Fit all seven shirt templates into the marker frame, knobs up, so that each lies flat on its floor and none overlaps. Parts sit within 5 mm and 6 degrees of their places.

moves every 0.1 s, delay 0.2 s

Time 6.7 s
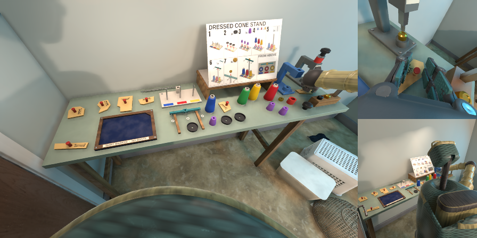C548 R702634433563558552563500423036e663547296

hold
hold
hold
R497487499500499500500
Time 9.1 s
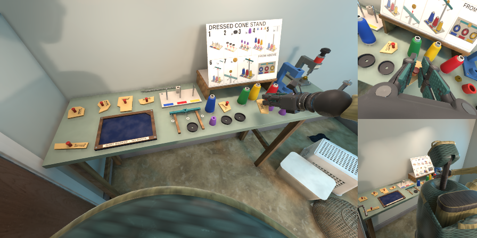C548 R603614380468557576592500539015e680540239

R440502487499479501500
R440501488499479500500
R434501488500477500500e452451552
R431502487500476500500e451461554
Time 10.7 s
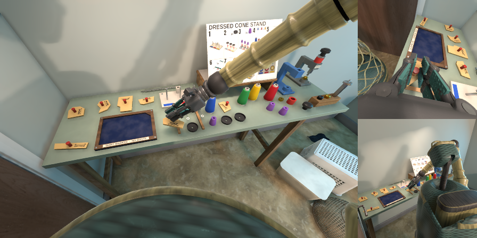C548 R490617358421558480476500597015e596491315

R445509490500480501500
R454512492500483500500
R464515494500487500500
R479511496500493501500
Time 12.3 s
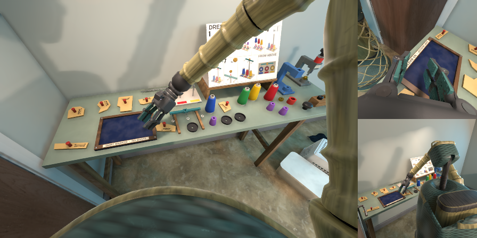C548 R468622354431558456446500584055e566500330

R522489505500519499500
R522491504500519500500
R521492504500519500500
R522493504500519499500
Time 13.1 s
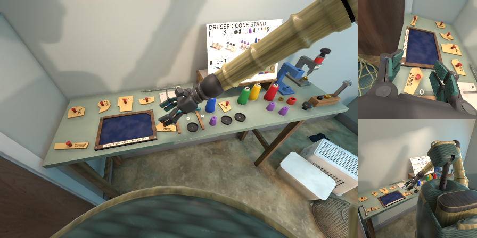C548 R488615358419559499499500600074e599492314

R508506504501513500500
R504510505500510500500
R497513504500506499500
R494512503500503500500
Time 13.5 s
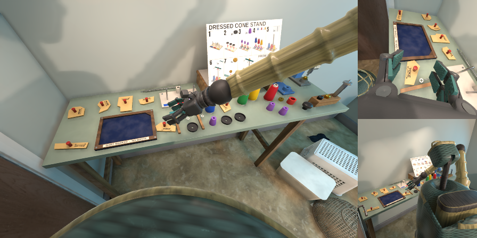C548 R493616360422560517521500598074e618502311

R495507502500501500500
hold
hold
R499500499
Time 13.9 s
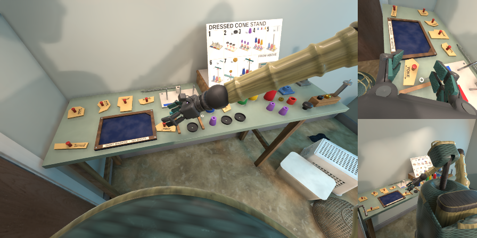C548 R492621361423560520525500597075e626514316

hold
R500500500
hold
hold
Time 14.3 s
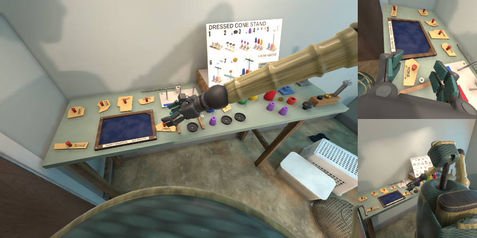C548 R492621361423560520525500597074e627515316

hold
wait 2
R494509501500500500461
R488519502
R486525504
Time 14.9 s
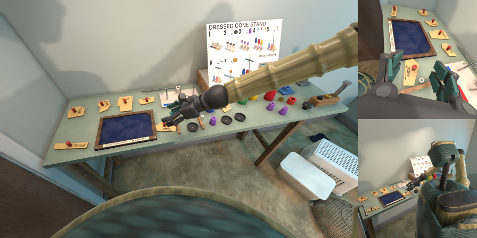C548 R492620361423560520525500597074e627515316

R485524504
R487519501
R491514501
R496507501
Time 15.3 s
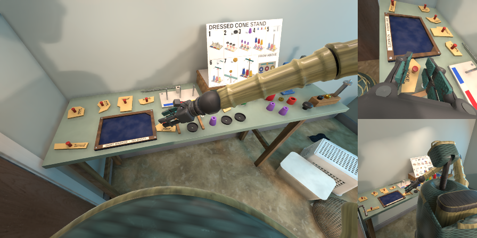C548 R486630362423560520525500597035e629532325

R498503500
hold
hold
hold
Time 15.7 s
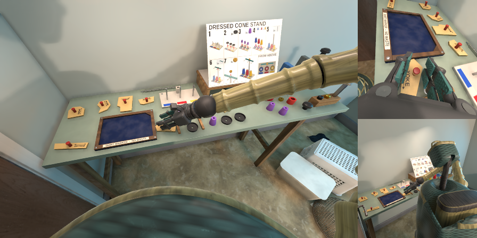C548 R484634363423560520525500597035e630539328

R500500500500500500472
hold
hold
hold
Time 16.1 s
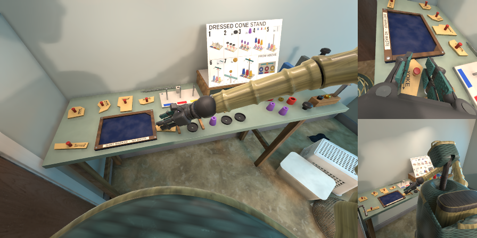C548 R484634363423560520525500597029e630540328

hold
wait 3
R500486500
R499473500
R496464498
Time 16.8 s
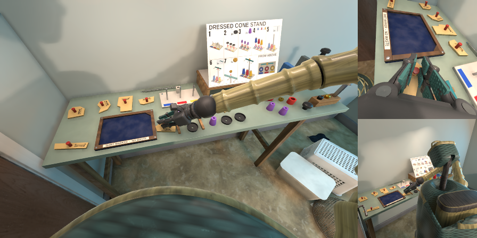C548 R484634363423560520525500597014e630540328

R492463497500498500500
R482469494500495500500
R469479489500492499500
R458489485500489499500e436457502
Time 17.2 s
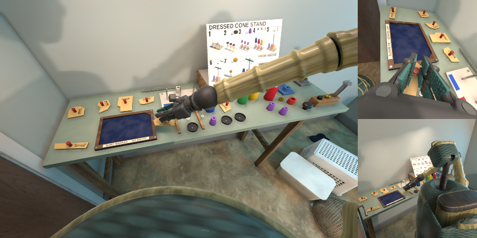C548 R482620362422560519524500597014e623519322

R455497484500488500500e437471507
R459505485500489500500e451491513
R467513487500491500500e466506518
R479522492500494501500e486523523
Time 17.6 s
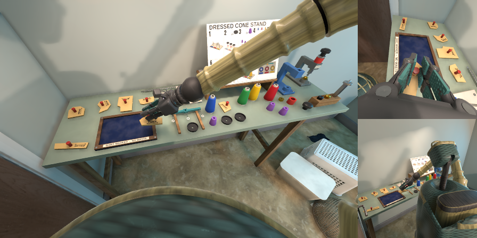C548 R466614357421561508510500600014e597500322

R489528496500497501500
R496525498
R499518499
R500509499
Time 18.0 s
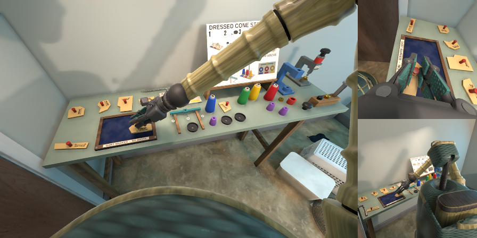C548 R456623353420560500500500600014e588507331

R500504500
hold
hold
hold
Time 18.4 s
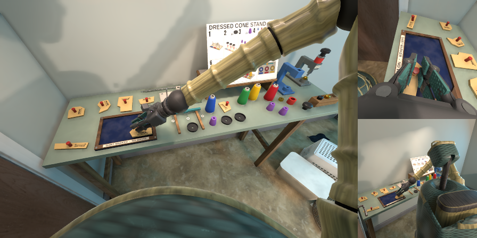C548 R456628352420560500500500600014e591516335

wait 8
R500501500
R500502501
R500503501499501500500
R500504501
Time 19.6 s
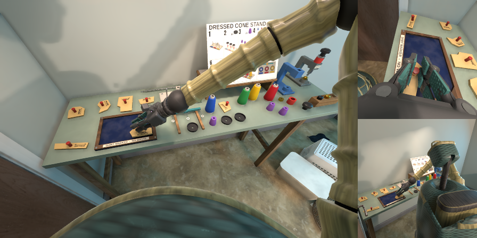C548 R456628353420560500500500600014e591516335

R500505500
R500505500
R500505500
R501504499
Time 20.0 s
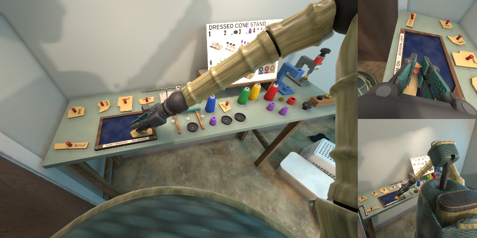C548 R456630353420560500501501600014e592518337

R502503498
R502502499
hold
R501500500
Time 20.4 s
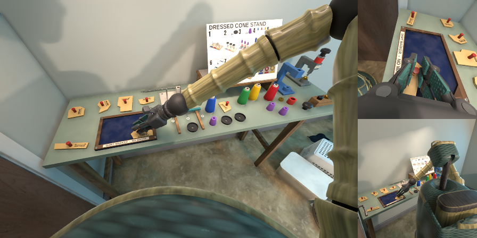C548 R456632353420560500501501600014e593521338

hold
hold
R501500500500500500513
hold
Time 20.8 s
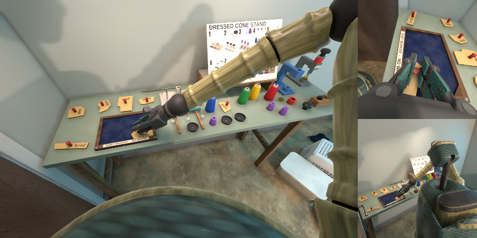C548 R456632353420560500501501600014e594522338

hold
hold
R499495499
R499484500
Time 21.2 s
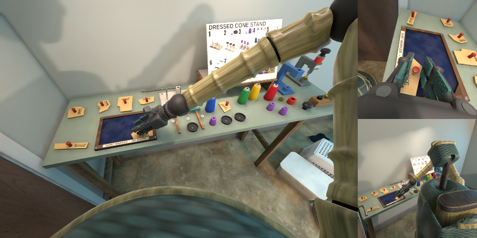C548 R457632353420560500501501600028e594522338

R502476501500501500540
R509474502500503500540
R521476506500506500540
R535478511500510500540
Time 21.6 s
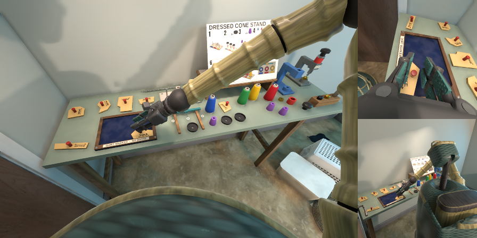C548 R457625353420560501502501600032e593514334

R544481514500513500540
R548485515500515500529
R549488516500516500500
R550490517500516500500
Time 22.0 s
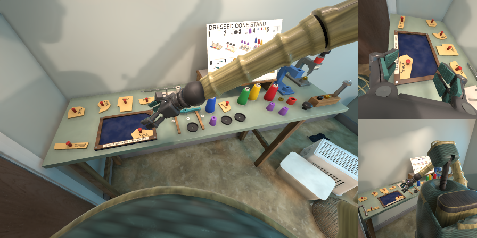C548 R473616358421560514518501598103e609511325

R550490517500517500500
R549490516500517500500
R550491517500517500500
R550491517500516499500
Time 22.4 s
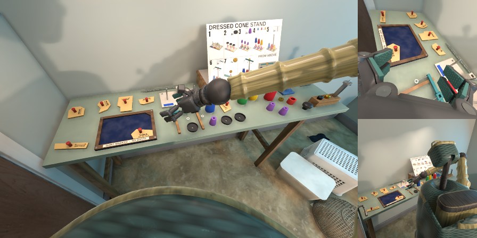C548 R495612365427560533542501591111e638525314

R550492517500516499500
R551493517500517500500
R551495517500517500500
R551496516500517500500
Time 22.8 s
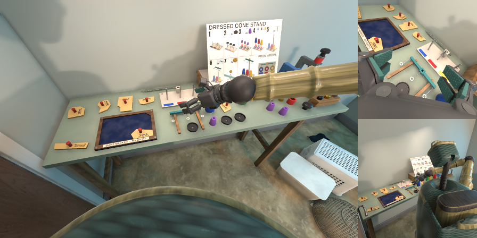C548 R517608372437560550562501578111e655533300

R550498516500517499500
R551500516500517499500
R551503517500516499500
R550507518500516499500
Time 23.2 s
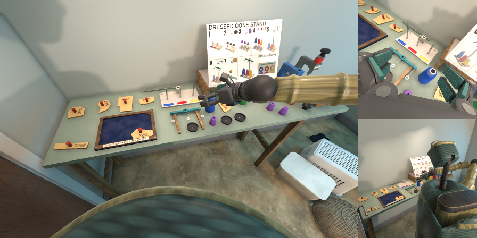C548 R539607379452560564580501560111e666539286

R548510518500516499500
R545514519501516499500
R538518519501514500500
R526522517500510500500
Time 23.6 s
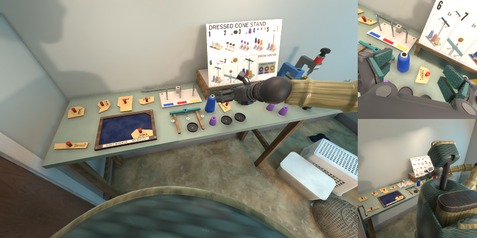C548 R561610386468560573592500540111e673546276

R516521515500506499500
R506517510500503499500
R501511506
R499506503
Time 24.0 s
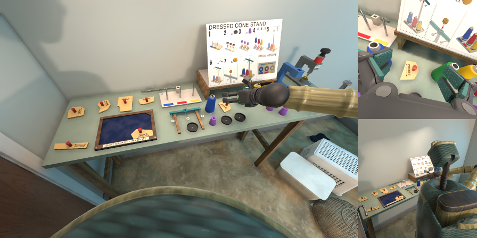C548 R572619393478560577596500528111e675552276

R499501501
hold
hold
hold
hold
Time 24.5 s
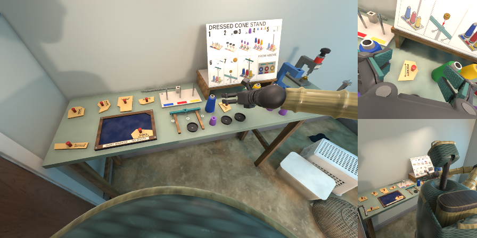C548 R572621394479560577596500527111e674553278

hold
R497509505500500500460
R495519509500500500460
R494524512500500500460
R495522513500500500460
R495517510500500500463
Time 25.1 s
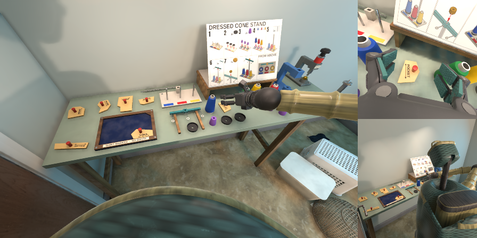C548 R570626397479560577596500527085e673555281

R496513507
R499507504
R500503502
hold
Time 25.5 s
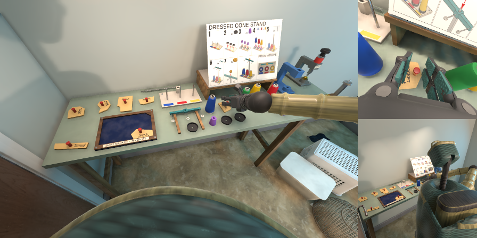C548 R569633401479560577596500527036e671558287

R499500500
R499500499500500500472
hold
hold
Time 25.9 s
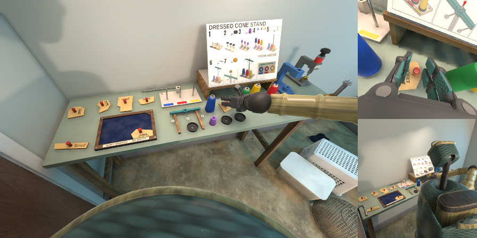C548 R569634402479560577596500527036e671559288

hold
hold
hold
R500488500e502497496
R499476500
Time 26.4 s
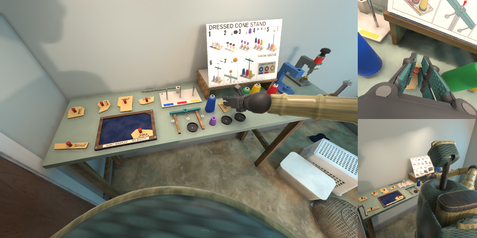C548 R569634401479560577596500527014e671559288

R498464498500499500500
R495458497500497500500
R491454494500494500500
R487454491500491500500
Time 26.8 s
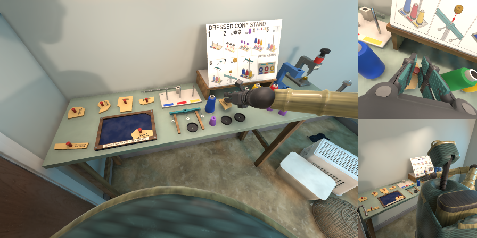C548 R569625401478560577596500527014e671555285

R481457487500488500500
R477462485500486500500e497475487
R476472484500485500500e497480490
R477482484500485500500e497483493
